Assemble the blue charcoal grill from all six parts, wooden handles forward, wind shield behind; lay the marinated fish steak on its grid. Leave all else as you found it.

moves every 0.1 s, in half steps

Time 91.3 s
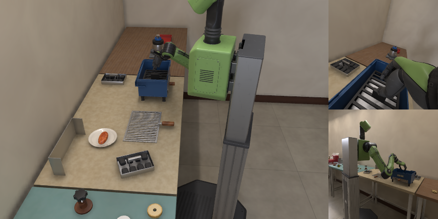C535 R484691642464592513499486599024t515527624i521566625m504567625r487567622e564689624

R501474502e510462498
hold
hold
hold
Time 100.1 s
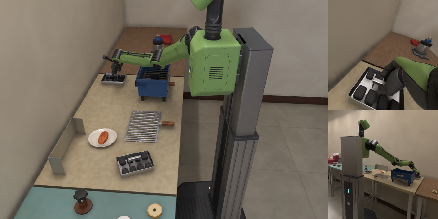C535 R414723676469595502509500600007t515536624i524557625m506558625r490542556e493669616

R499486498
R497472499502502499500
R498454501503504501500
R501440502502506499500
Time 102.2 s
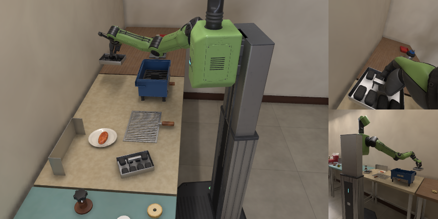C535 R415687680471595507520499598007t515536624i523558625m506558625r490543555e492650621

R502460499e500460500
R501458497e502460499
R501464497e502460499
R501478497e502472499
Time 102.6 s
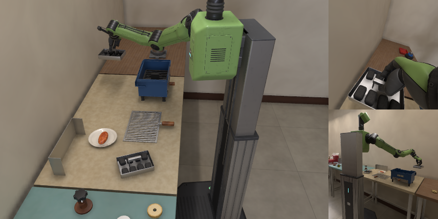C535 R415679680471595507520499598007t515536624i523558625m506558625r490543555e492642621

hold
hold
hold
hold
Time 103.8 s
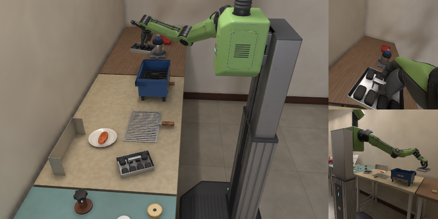C535 R470678702472595511536500593007t515536624i523557625m505558625r490543555e531640630

B465501470
Rt502521491i498487495m500491496 B482500486
R489500496 B491500501
B487500514
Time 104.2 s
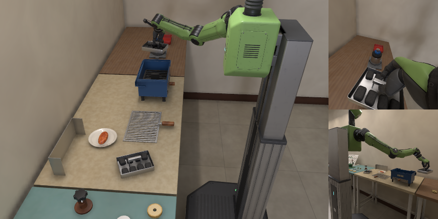C535 R483679704472595512539500592007t515536623i524557625m506558625r490543555e547640631

B475500527
R508492494 B462499538
B451498548
R508490494 B443497556
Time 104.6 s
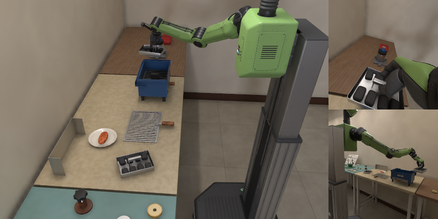C535 R479678688471595509528500596007t515536623i524557625m506558625r490543555e551640625

B437497561
B434496563
R500498500 B434496564
R504494498500498500500 B437496561
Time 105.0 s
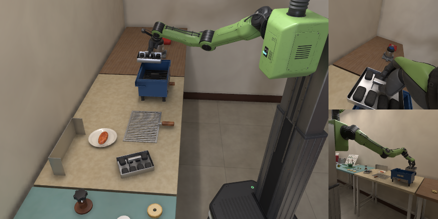C535 R477678663470595503509500600007t515536623i524557625m506558625r490543555e559640614

B441497555
R498498501500500500500 B448498548
B458498540
B470499530
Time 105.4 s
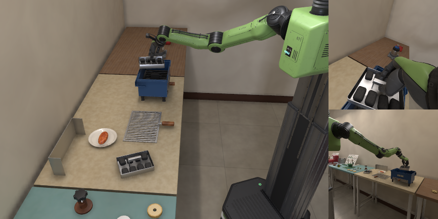C535 R480678645469595499495499600007t515536623i524557625m506558625r490543555e568640607

Rt504521492m500490496 B482499517
R498500501
hold
hold
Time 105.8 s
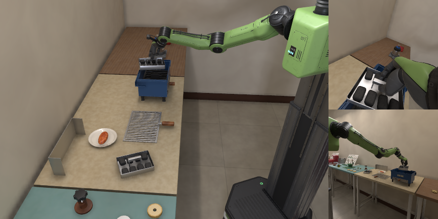C535 R480679643470595499494499600007t515536624i524557625m507558625r490543555e571640606

hold
hold
hold
B500500508
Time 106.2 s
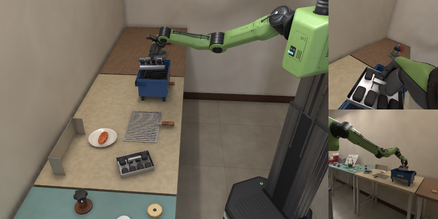C535 R480678643470595499494499600007t515536624i524557625m507558625r490543555e570640606

R500498500500500500500 B500500521
R498498496 B500500530
R499496494 B500500527
hold
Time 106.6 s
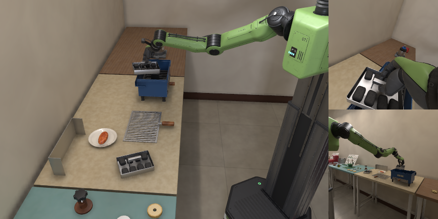C535 R472679629470595497486499599007t515536624i524557625m507558625r490543555e565640600

R505494502
R505496506
hold
hold
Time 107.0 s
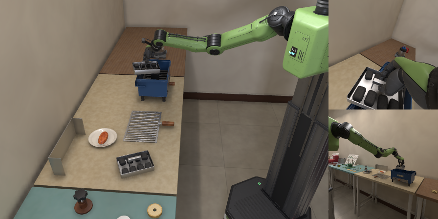C535 R473679630470595497487499599007t515536624i524557625m507558625r490543555e565640600

hold
hold
hold
R512490525502506499500
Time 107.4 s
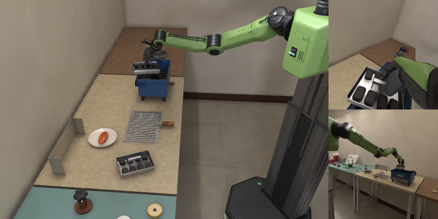C535 R473679630470595497487499599007t515536624i524557625m507558625r490543555e565640600

R521484550501514497500
R528478569501520497500t505521492i497487495m499490495
R533476575500522496500
R538474579503524496500
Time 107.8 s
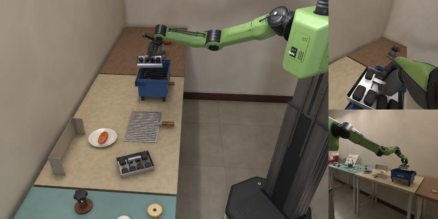C535 R479675645473596502502498600007t516536624i524557625m507558625r490543555e565636604

R541476578503524496500
R539482568501520497500
R532490553501516497500
R519508531502510499500
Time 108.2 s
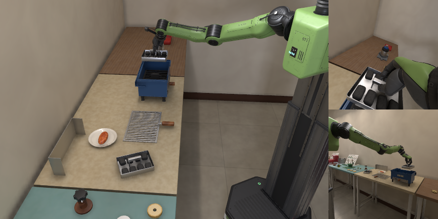C535 R486672659475597507515497599007t516536624i524557625m507557625r490543555e566631608

R510524511
R504526498500500500500
R501516497
R501506497
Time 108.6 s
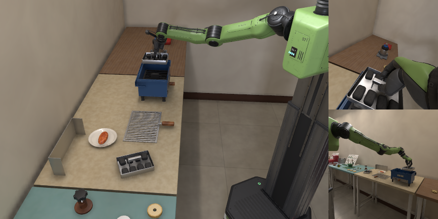C535 R486678659475597507515497599007t516536624i524557625m507557625r490543555e566632608

R502500499
hold
hold
hold
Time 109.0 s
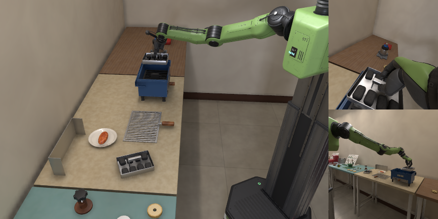C535 R486678659475597507515497599007t516536624i524557625m507557625r490543555e566632608

Rt503522491
R502494499
hold
hold
hold
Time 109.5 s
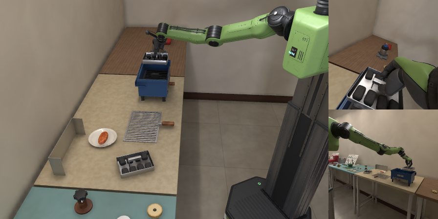C535 R486678659475597507516497599007t516536624i524557625m507557625r490543555e566632608

R499502498502496499500
R498508496502494499500
R500510496502494499500
R500508496502496499500
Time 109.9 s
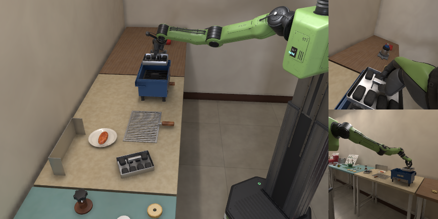C535 R486680659476597507512496599007t516536624i524557625m507557625r490543555e566633608

hold
hold
hold
hold
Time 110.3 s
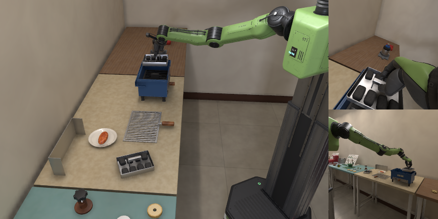C535 R486680659476597507511496599007t516536624i524557625m507557625r490543555e567634608

hold
R502506499e500508500
R502520499e500524500
R500538500e500538500
R500548500e500546500
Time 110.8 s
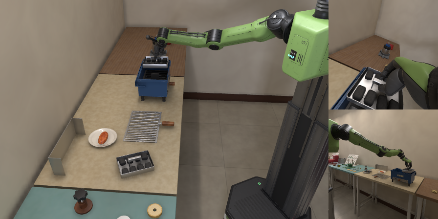C535 R486685659476597507511496599007t516536624i524557625m507557625r490543555e567638608

R499552498e499548498
R499548498e500546500
R501542497e500546500
R502540499e501544502
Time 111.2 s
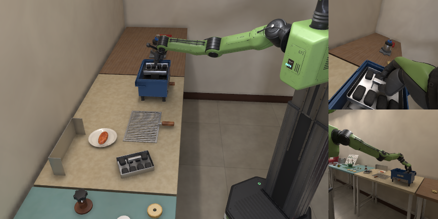C535 R486696659476597507511496599007t516536624i524557625m507557625r490543555e567648607

R500532500e501542502
R500518500e499530503
hold
hold
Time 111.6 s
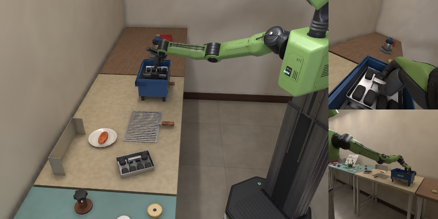C535 R486701659476597507511496599007t516536624i524557625m507557625r490543555e567655608

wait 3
R502500499t501511497i498493498m499495498
Rt499500500i500499500m500499500
Rt500499500i500501500m500501500
Rt500498500i500503500m500503500
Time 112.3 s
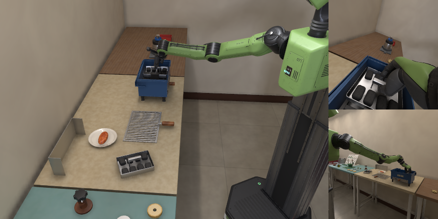C535 R486701659476597507511496599011t516533624i524559626m507559626r490543555e567655608

Rt500497499i500504499m500504499
Rt500493500i500508500m500508500r500499503
Rt500494500m500506500r500498506
Rr500497507
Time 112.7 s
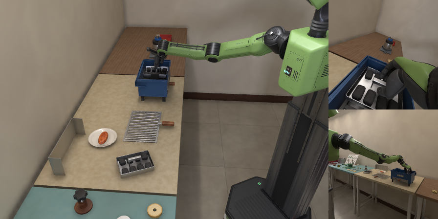C535 R486701659476597507512496599024t516527624i524566626m507566625r490541560e567655608

Rt499499500m499501500r500499506
Rr500500504
R499494498r500500503
R499480498
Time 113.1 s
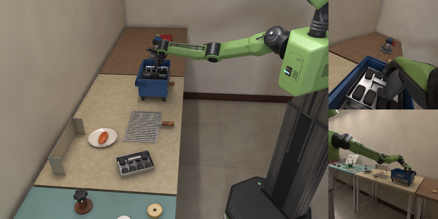C535 R486700659476597507512496599025t515527624i524567626m506567625r490540565e567655608

R500462500
R500446500502502499500e497484508
R509444496500510500500
R519458489498520501500
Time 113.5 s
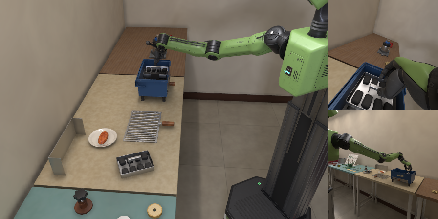C535 R487690658476597508516495599025t515527624i524567626m506567625r490540566e566652609

R527470487499528503500t500494501i500506500m500506500
R536490483500534504500
R542498480503538505500t500495500
R542500480503538505500
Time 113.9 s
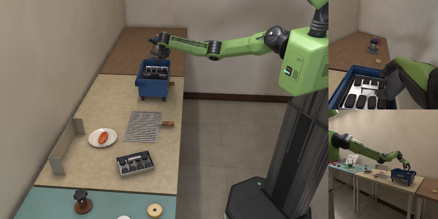C535 R495688655475596515540496591037t515521625i524573626m506573625r490540566e569654611

R538502482503534505500
R531502485504526503500
R522500490503516501500
R511500495501508502500
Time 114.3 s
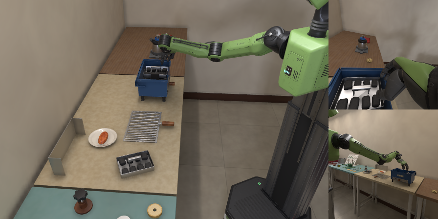C535 R500688653476595521555495583037t515521624i524573626m506573625r490540566e570656611

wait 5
R500500500
hold
hold
B500500502
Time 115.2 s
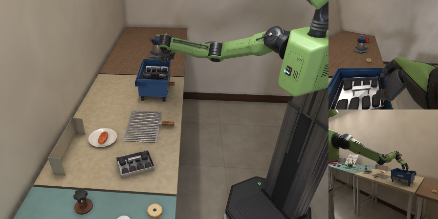C535 R500688653476595521556496583037t515521624i524573626m506573625r490540566e570656611

B500500509
B500500520
B500500532
R498500496 B500500542
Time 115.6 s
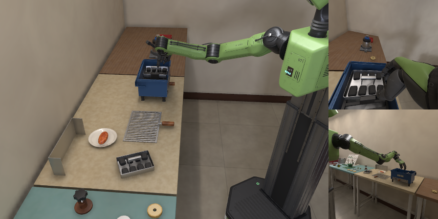C535 R492688642474595520550496587037t515521624i524573626m506573625r490540566e566656607

R500500496 B500500551
R500500496 B500500559
B500500567
B500500573
